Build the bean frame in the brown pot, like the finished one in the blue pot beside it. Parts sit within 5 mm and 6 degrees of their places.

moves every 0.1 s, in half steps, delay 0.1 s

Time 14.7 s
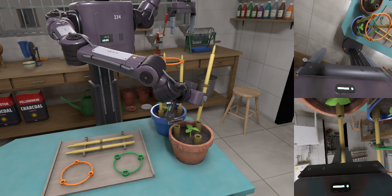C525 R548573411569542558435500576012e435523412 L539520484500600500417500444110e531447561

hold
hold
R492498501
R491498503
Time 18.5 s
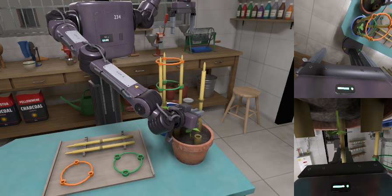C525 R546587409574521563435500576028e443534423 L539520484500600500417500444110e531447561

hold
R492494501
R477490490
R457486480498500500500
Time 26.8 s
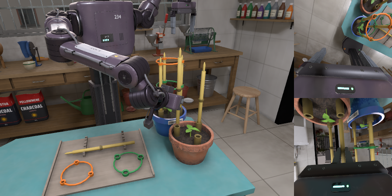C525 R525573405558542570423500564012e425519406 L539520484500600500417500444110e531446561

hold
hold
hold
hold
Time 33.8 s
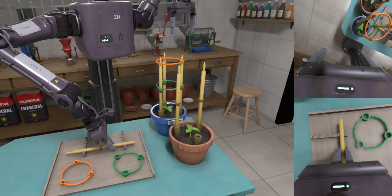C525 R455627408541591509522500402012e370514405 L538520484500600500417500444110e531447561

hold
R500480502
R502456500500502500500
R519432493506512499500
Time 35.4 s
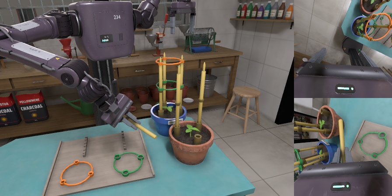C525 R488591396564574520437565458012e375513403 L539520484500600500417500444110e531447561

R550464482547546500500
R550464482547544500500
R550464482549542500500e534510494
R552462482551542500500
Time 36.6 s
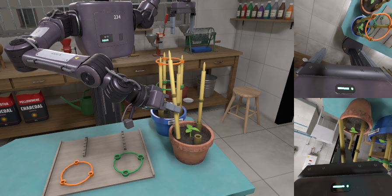C525 R523569384582548530454526585012e399525402 L539520484500600500417500444110e531447561

R580480507552526505500
R576500517534516504500
R563518521514508500500
R536528516
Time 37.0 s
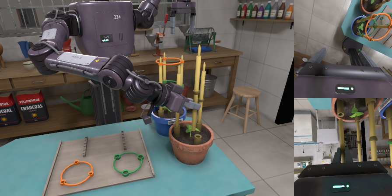C525 R540569387585542531465500594012e415528405 L539520484500600500417500444110e531447561

R511528508
R498516502500500500500
hold
hold
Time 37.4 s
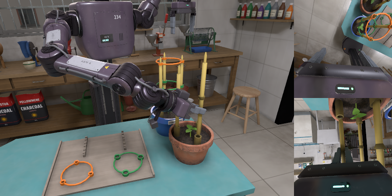C525 R541573388585542531466500594012e417529406 L539520484500600500417500444110e531447561

hold
R498504500
R498510500
R498516502
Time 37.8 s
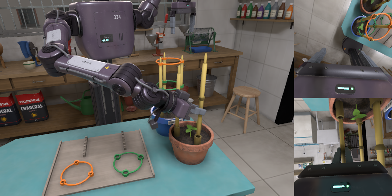C525 R542575387585542531466500594012e418530407 L539520484500600500417500444110e531447561

R496520501
R496524501
R498530502500500500500
R498532502
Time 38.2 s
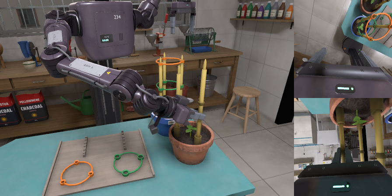C525 R542580387585542531466500594012e420532408 L539520484500600500417500444110e531447561

R497532504
R498526502
R498516502
R498506502
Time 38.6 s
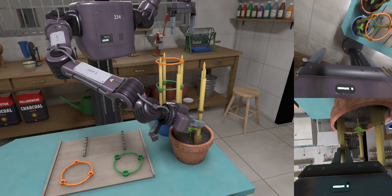C525 R542586387585543531465500594012e422533409 L539520484500600500417500444110e531447561

hold
hold
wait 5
R498498502500500500520
hold
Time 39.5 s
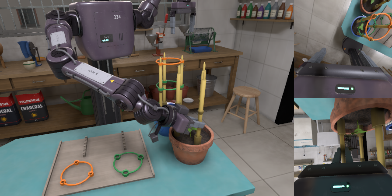C525 R542587387585543531465500594012e422533410 L539520484500600500417500444110e531447561

hold
hold
hold
hold
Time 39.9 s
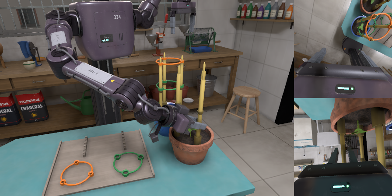C525 R542587387585543531465500594032e422533410 L539520484500600500417500444110e531447561

R486494498
R469488493
R444486484494498499500
R420486480488494498500
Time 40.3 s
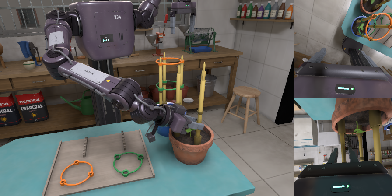C525 R536585385585543531465502594032e416533407 L539520484500600500417500444110e531447561

R414488481475486494500e427482477
R427494488457478491500
R441496492445472489500
R450498494441470488500
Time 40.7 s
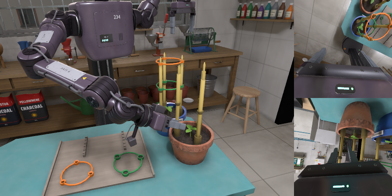C525 R520584381583547530453530583032e400529403 L538520484500600500417500444110e531447561

R452502494443468488507
R452502494443468490500
R452502494443466490500
R452504494445466491500
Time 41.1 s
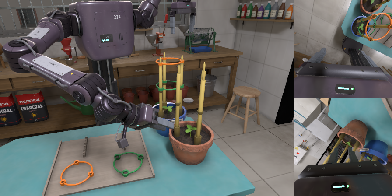C525 R510584380580553528440564548039e392523402 L539520484500600500417500444110e531447561

R454506496445464491500
R454508496445464491500
R454510494447464491500
R454512494447462491500
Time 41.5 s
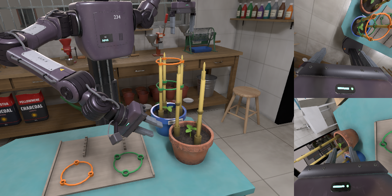C525 R500587378577559526439579501039e385517401 L539520484500600500417500444110e531446561

R456514495447460491500
R456518495448460493500
R458522497448460493500
R460524497448458493500e496478497
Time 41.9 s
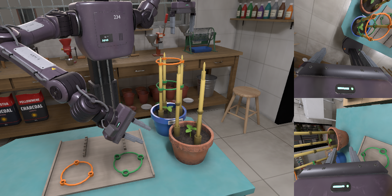C525 R490591376573564524451573453039e381513401 L539520484500600500417500444110e531446561

R462528498450458494500e500478498
R465530494450458494500
R466532496450456494500
R468534497452454494500
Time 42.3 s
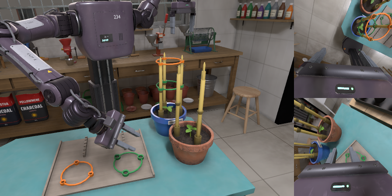C525 R483598375569570522476550417039e380509401 L539520484500600500417500444110e531446561

R470536497452454494500
R472536497452454494500
R474540498454454496500e511510498
R478548498458456497500e510526500
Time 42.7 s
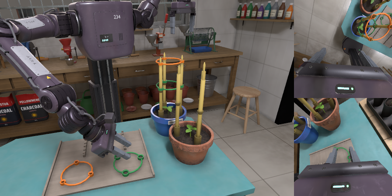C525 R476606374564574519510517402039e382508401 L539520484500600500417500444110e531446561

R482552501468464497500e516526499
R492546501480478499500e520524499
R498530502490490500500e516516501
R500512502
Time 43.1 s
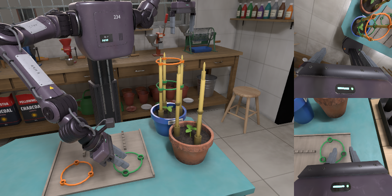C525 R474616374562577518528500404039e384513401 L539520484500600500417500444110e531446561

hold
hold
hold
R498514502
R500532502
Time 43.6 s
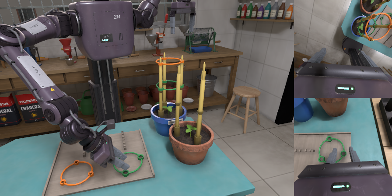C525 R474617374562577518528500404039e385514401 L538520484500600500417500444110e531446561

R499542504
R499538504500500500479
R499530504
R499520504
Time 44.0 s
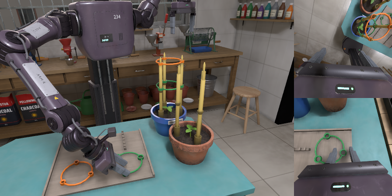C525 R474626374561577519528500404039e388520401 L539520484500600500417500444110e531446561

R500508502
hold
hold
R498498502
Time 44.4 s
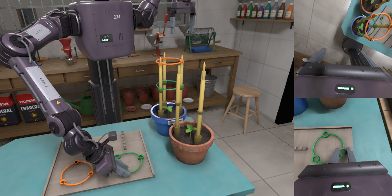C525 R474627374561577518528500404024e389521401 L539520484500600500417500444110e531446561

hold
hold
R500498502500500500490
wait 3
R500478502
R500454502
R506428499
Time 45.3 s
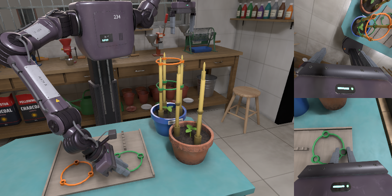C525 R474623374562577518528500404023e387517401 L539520484500600500417500444110e531446561

R512412498500498500500
R521402497500494500500
R527400496500494500500
R535400496500492500500
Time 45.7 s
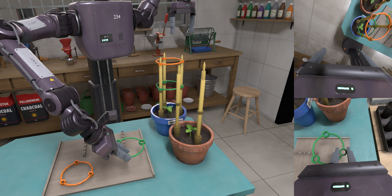C525 R479603373561577520531500405023e384507400 L538520484500600500417500444110e531446561

R537400494500492500500
R537400494500492500500
R537402494500492500500
R537404494500490502500
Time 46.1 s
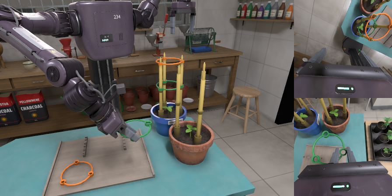C525 R487581371560577523537500407023e387497400 L539520484500600500417500444110e531446561

R540402493500490502500
R541402495500492500500
R541404495500492500500
R543404497500492500500
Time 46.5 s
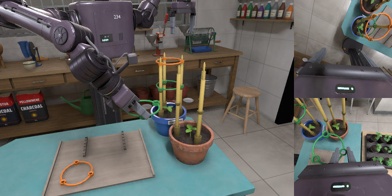C525 R496560369557577527543500410023e396487401 L539520484500600500417500444110e531446561

R545404499500492500500
R548408502500492500500
R554412507500492498500
R560416514500492498500
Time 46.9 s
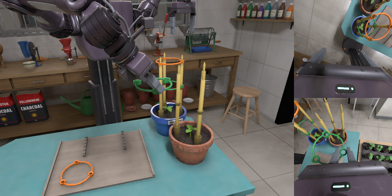C525 R507540369556577531548500412023e408479404 L539520484500600500417500444110e531446561

R565424521500492500500
R574442533500492500500
R582460544500492500500
R582480552500494498500
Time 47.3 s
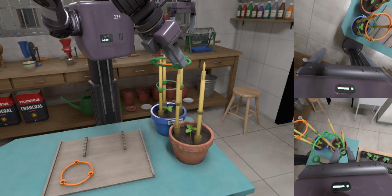C525 R524527376553577535554501416023e426476411 L539520484500600500417500444110e531446561

R580498556500496498500
R567512548
R550522539
R527528523
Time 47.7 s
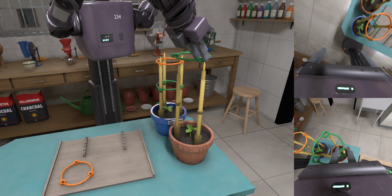C525 R540529386553577536555501417023e438479416 L539520484500600500417500444110e531446561

R509528510
R497518504
hold
hold
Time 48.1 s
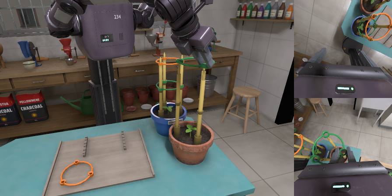C525 R541533387553577536555501417023e438481416 L539520484500600500417500444110e531446561

hold
hold
R496498501
R496502501
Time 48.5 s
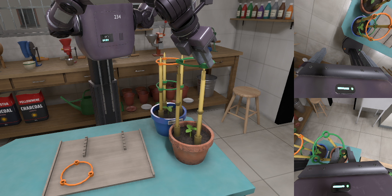C525 R541533387553577536555500417023e438481416 L539520484500600500417500444110e531446561

R494510501
R493518503
R493524503
R496528501
